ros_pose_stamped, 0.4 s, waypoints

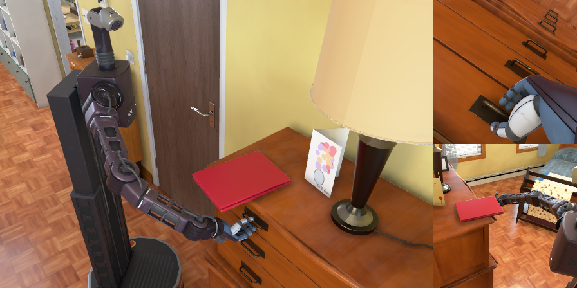R 618 -403 1124, 83 52 19, 16 10 -98, 28, tips 12 19 104, 17 59 105, 3 60 105, -10 60 102, -23 62 92. Camera 594 -1233 1998, -9 82 -56, 99 11 0
pose: {position: {x: 0.6181, y: -0.4032, z: 1.1245}, orientation: {x: -0.557, y: 0.309, z: -0.374, w: 0.675}}
gripper: {position: 0.0281}
thumb: {thumb_x: 0.0122, thumb_y: 0.0189, thumb_z: 0.1043}
index: {index_x: 0.0174, index_y: 0.0594, index_z: 0.1052}
middle: {middle_x: 0.0034, middle_y: 0.0597, middle_z: 0.1053}
ring: {ring_x: -0.0105, ring_y: 0.0603, ring_z: 0.1022}
little: {little_x: -0.0230, little_y: 0.0621, little_z: 0.0919}

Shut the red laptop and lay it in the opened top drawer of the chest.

pose: {position: {x: 0.6165, y: -0.4023, z: 1.1254}, orientation: {x: -0.557, y: 0.309, z: -0.374, w: 0.675}}
gripper: {position: 0.0278}
thumb: {thumb_x: 0.0122, thumb_y: 0.0187, thumb_z: 0.1040}
index: {index_x: 0.0173, index_y: 0.0596, index_z: 0.1052}
middle: {middle_x: 0.0034, middle_y: 0.0592, middle_z: 0.1046}
ring: {ring_x: -0.0105, ring_y: 0.0605, ring_z: 0.1023}
little: {little_x: -0.0231, little_y: 0.0620, little_z: 0.0919}
